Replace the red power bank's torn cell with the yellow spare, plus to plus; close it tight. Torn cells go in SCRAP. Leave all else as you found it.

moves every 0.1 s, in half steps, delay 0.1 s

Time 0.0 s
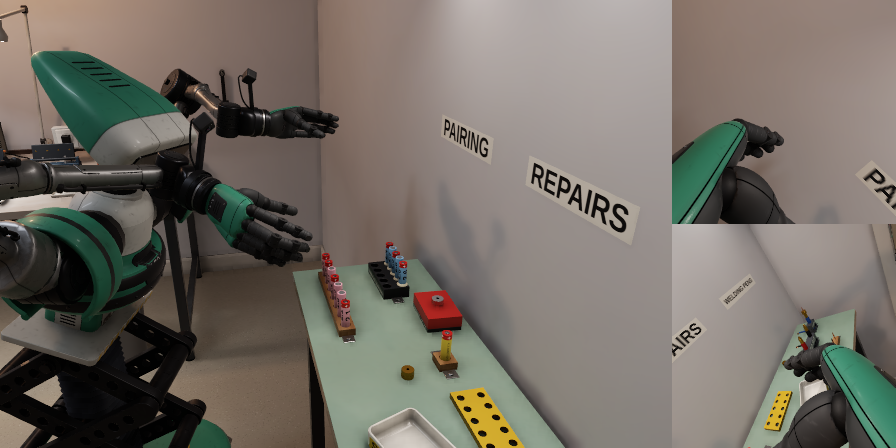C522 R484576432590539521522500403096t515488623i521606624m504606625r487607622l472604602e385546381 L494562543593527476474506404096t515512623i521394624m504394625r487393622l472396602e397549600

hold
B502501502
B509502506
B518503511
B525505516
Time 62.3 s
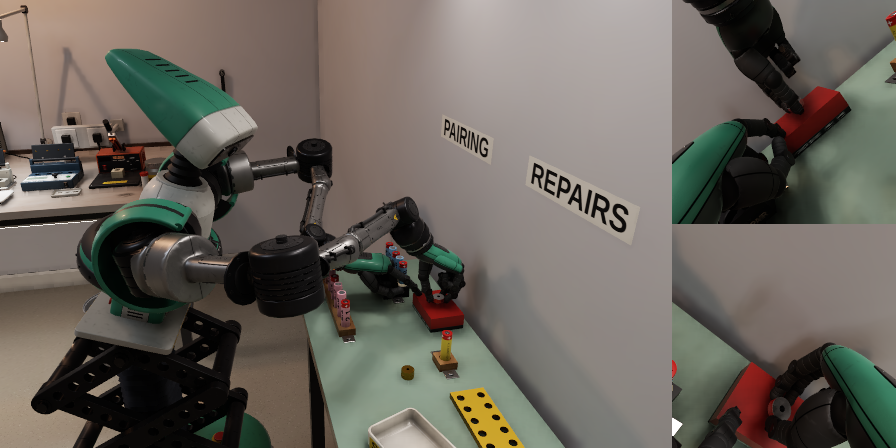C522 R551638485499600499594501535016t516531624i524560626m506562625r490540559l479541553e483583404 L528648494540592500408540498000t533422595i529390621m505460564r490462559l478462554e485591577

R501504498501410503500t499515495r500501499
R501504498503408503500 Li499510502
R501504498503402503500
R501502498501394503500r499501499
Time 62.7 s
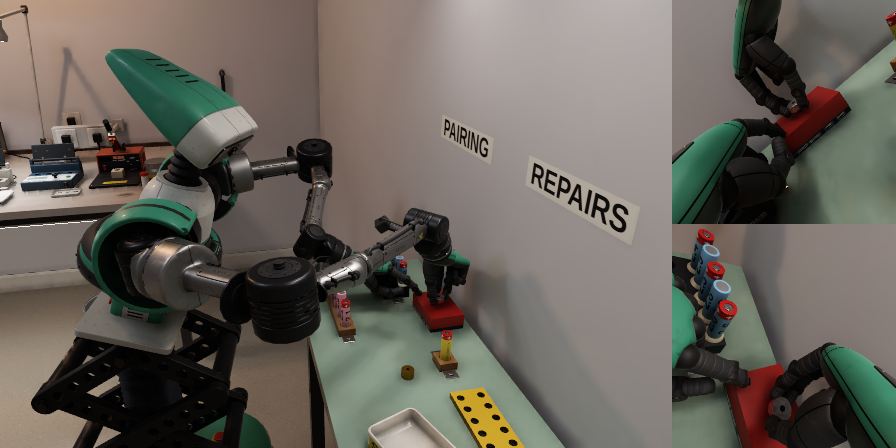C522 R551638484500600500551500586016t516531624i524560626m506563625r490541557l478542551e482591402 L528648494540592500408540498000t533422595i529390621m505460564r490462559l478462554e485591577

R501500498501392503500 Li499511503
R498500499503402503500 Li500510503
R497500501501440503500
hold
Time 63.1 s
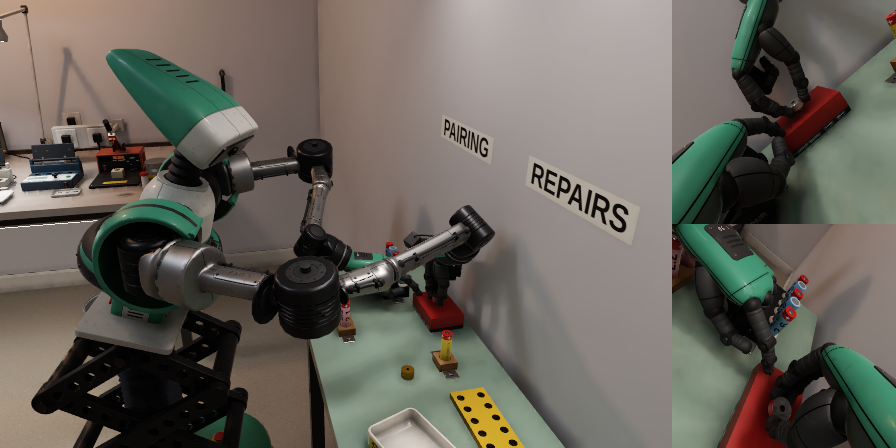C522 R551638484501600500478500597016t515531624i524560626m506563625r490542556l478542551e490597416 L528648494540592500408540498000t533422595i529390620m505460564r490462559l478462554e485591577

Li499510504
hold
hold
R501500503499506502500t500512497i499495498m500495498 Li499511504
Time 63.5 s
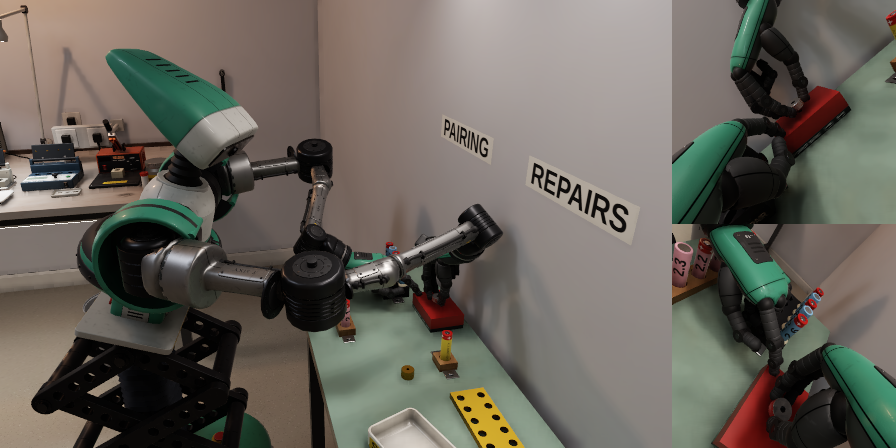C522 R551638484500600500469500595016t515530624i524559626m506563625r490542556l478542551e491597419 L528648494540592500408540498000t533422595i529390621m505460564r490462559l478462554e485591577

R501500503499514502500t500504499i500498499m500498499
R501500503500528500500t500499500i500501500m500501500
R502500501500544500500t501499500i500502500
R503502499500568500500t501499499i500503500m500502500e473490439
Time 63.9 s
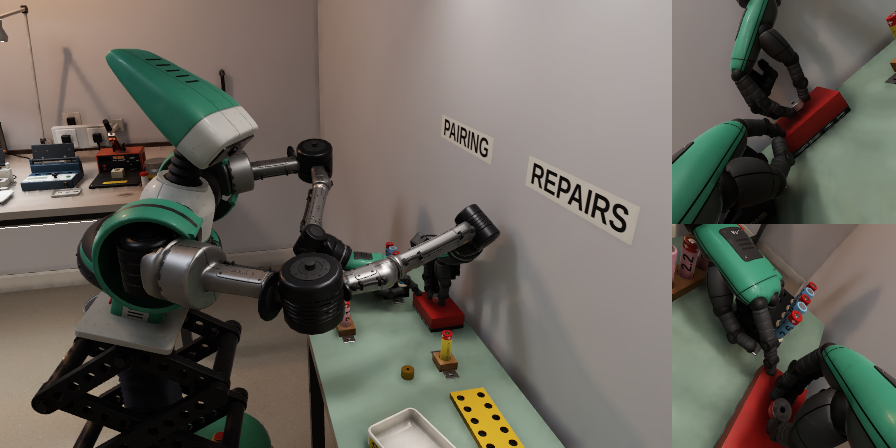C522 R551638484500600500480500598018t514528624i524559625m506563625r490542556l478542551e490597417 L528648494540592500408540498000t533422595i529390621m505460564r490462559l478462554e485591577

R504504500498590499500t501499500i500503500m500503500
R503504499499596497500t501495500i500508500m500506500r500499501l500499501
R502502501501596498500i499509500m500505500r500497503l500500503
R504500502501594498500t500498500i500506500m500502500r500499506l501498505e481460477
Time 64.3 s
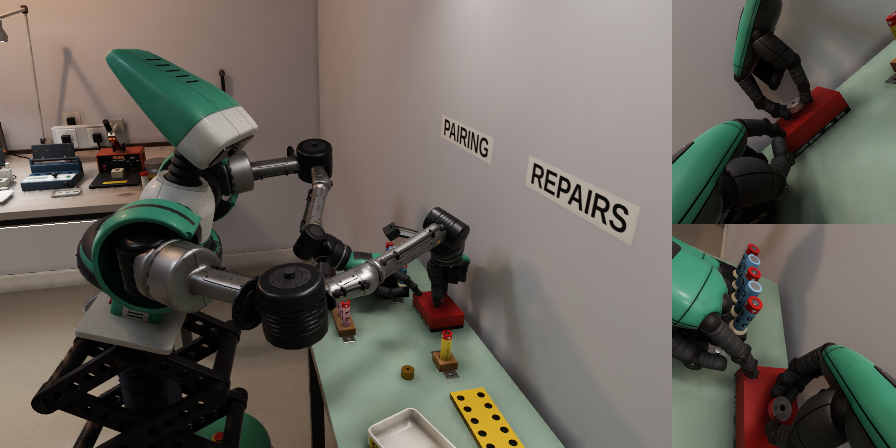C522 R551638484500600499539501592024t515526624i524564625m506567625r490542556l478542551e484594404 L528648494540592500408540498000t533422595i529390621m505460564r490462559l478462554e485591577

R504500502501594498500i500502500r500499505l500499503
R504500500501596498500t500501500i500499500l501498504
R504500500499600497500r500500502
R504498500499604497500r500500502l501499503 Li499511503
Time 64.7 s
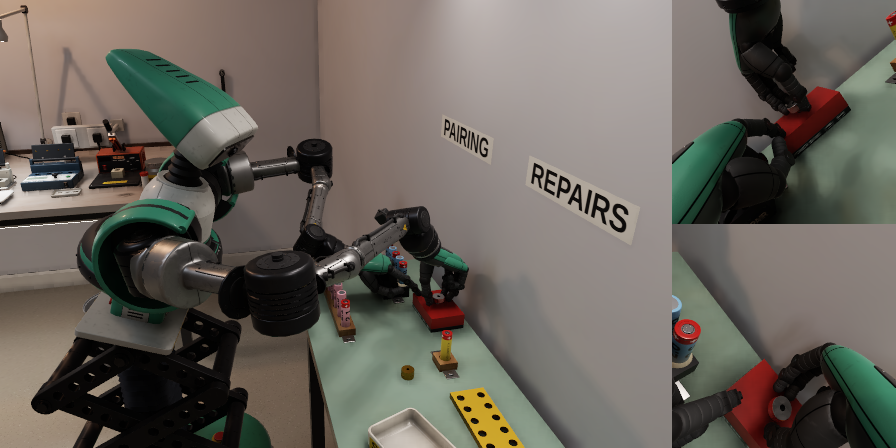C522 R551638485499600500589500545030t515524624i524570625m506569625r490540562l478540556e482586402 L528648494540592500408540498000t533422595i529390621m505460564r490462559l478462554e485591577

R503500499499604497500r500500502e531478565
R502500501499604497500r500500502l500500502
R502498501498604499500r500500502e534490590
R500498500500604500500
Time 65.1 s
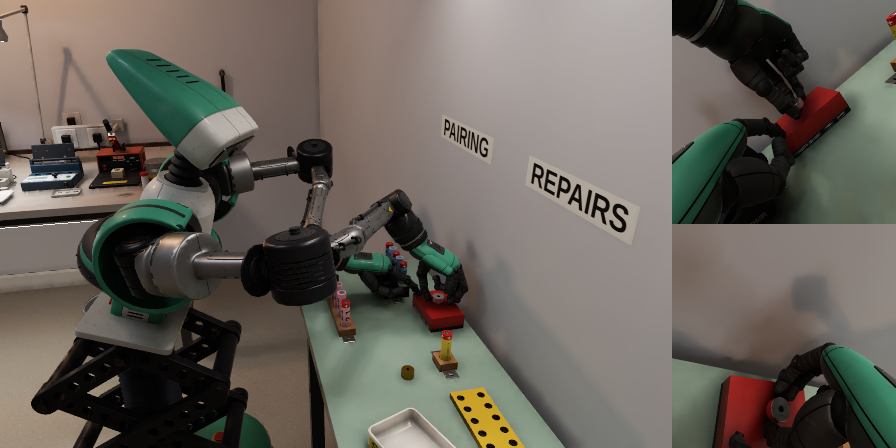C522 R552638484500600501596500471030t515524624i524569625m506569625r490540565l479539559e488582415 L528648494540592500408540498000t533422595i529390621m505460564r490462559l478462554e485591577

R499500502500602500500e525506595
R497502501497576501500
R497502501497534503500
R500500500499508502500
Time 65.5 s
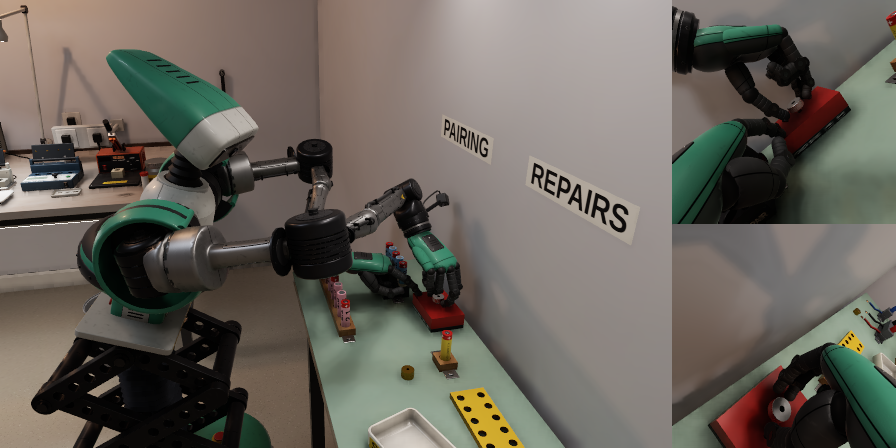C522 R552638485501600501555500416030t515524624i524569625m506569625r490540566l478539560e493583432 L528648494540592500408540498000t533422595i529390621m505460564r490462559l478462554e485591577

Li499511503
hold
Rt500505500i500495500m500495500
hold
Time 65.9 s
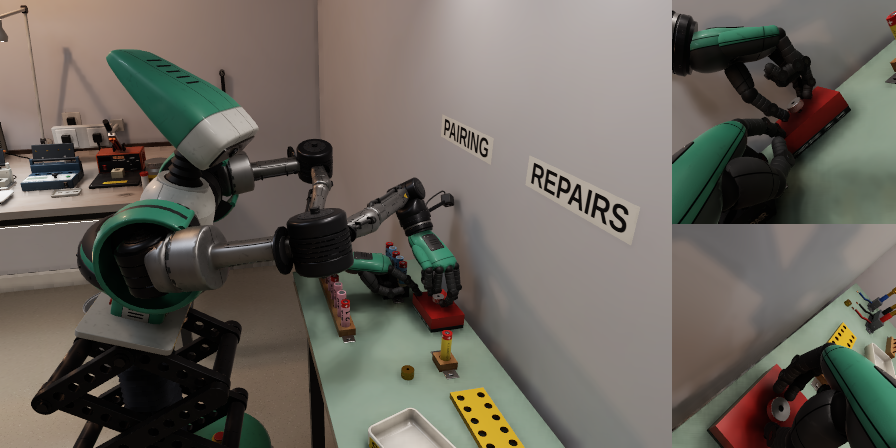C522 R552638484500600500552500414030t515524624i523569625m506569625r490540566l478539560e494583434 L528648494540592500408540498000t533422595i529390621m505460564r490462559l478462554e485591577

Ri500495500m500495500
R500502500499498502500t500504500i500495500m500495500
R502502501499496502500t500499500i500495500m500495500 Li499511504
R502502501500496500500i500495500m500500499
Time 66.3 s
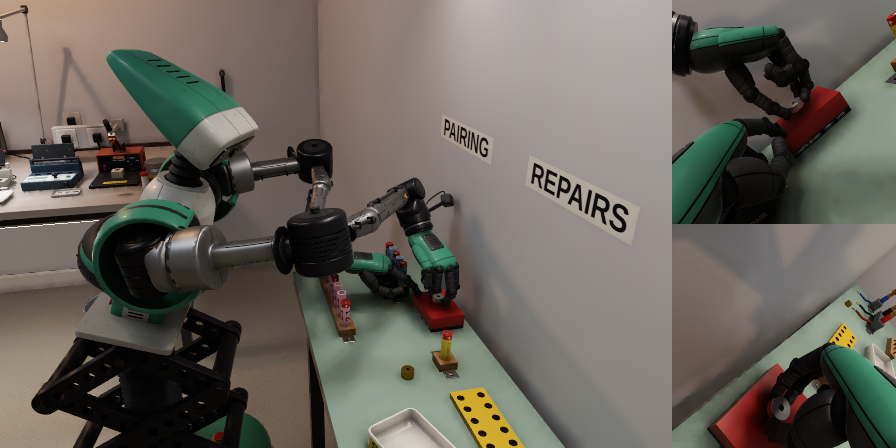C522 R552638485500600500553500415020t515529625i524563626m506563626r490540566l478539560e494583434 L528648494540592500408540498000t533422595i529390621m505460564r490462559l478462554e485591577

R500502500500492500500t500505499i500498499m500498499l501500499
R500502500500488500500t501512497i499497498m500496498r500501498l501500498
R502502501502464501500t501516496i499493497m500493498r500500497l501500497
R503502499501426503500t501514496m500493497e483488432
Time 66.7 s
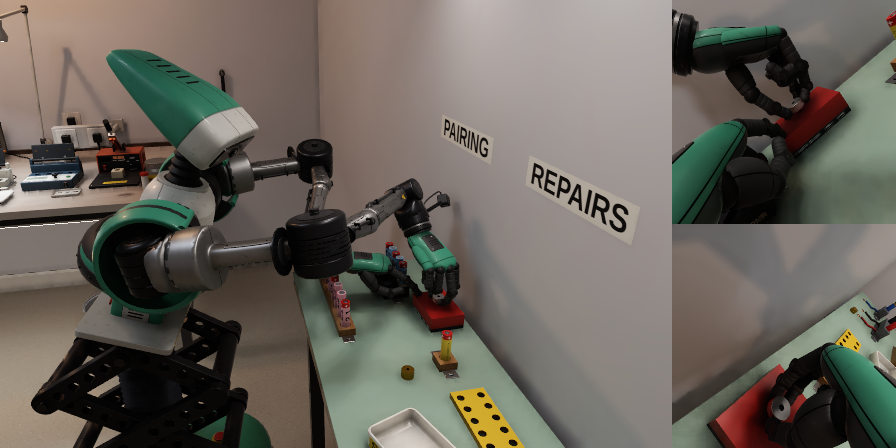C522 R552639485500600500560500420018t515530624i524562625m506563625r490540565l479539559e493583432 L528648494540592500408540498000t533422595i529390621m505460564r490462559l478462554e485591577

R503502497501400503500r500500497l501500497 Li499511503
R503502497501394503500r500500497
R503504499501394503500t501514496l501500498e466510414
R503504499502394501500r500500497l500500498
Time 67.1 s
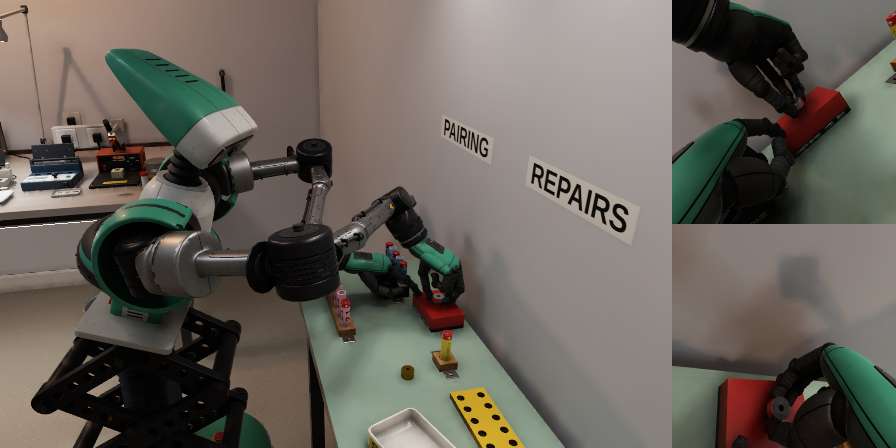C522 R551638485499600500598501481017t516529624i524561625m506561624r490540561l479539555e488583415 L528648494540592500408540498000t533422595i529390621m505460564r490462559l478462554e485591577

R501504498502398501500
R501504498501402503500r500501497l500500498
R500504500501406503500e487520475
R500504500501408503500
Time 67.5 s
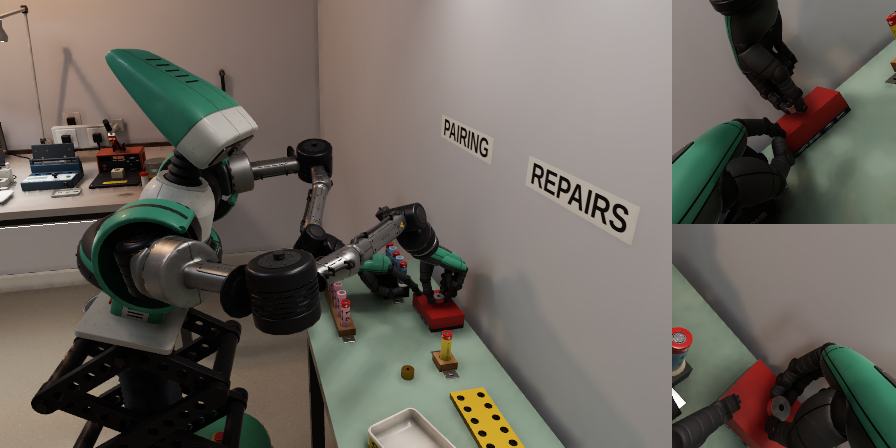C522 R551638484500600499584501554017t516530624i524562625m506561624r490540558l479539553e482587402 L528648494540592500408540498000t533422595i529390621m505460564r490462559l478462554e485591577

R498504499503410503500t500514496r500501498l500501499
R498504499503406503500
R498502499501404503500
R498500499501400503500r499501499l500501499
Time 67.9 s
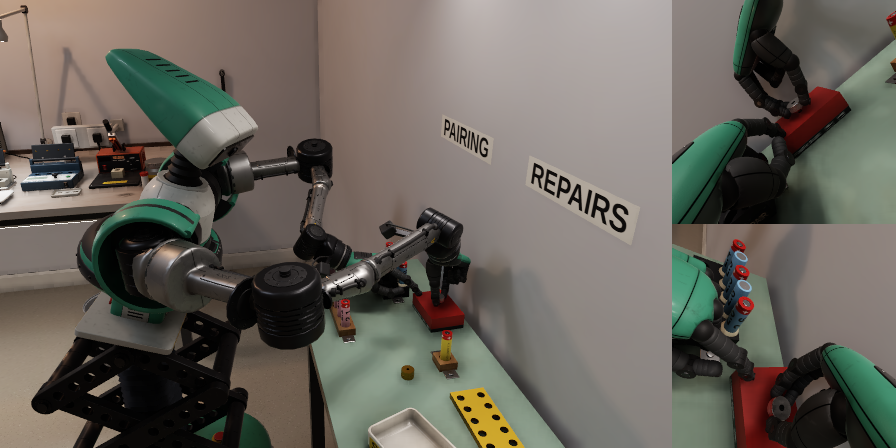C522 R551638484500600500531500595017t515530624i524562625m506562624r490541557l479540552e483593403 L528648494540592500408540498000t533422595i529390621m505460564r490462559l478462554e485591577

R498500499501396503500e541510584
R498500499501424503500
R497498501499468502500
R497498501500492500500
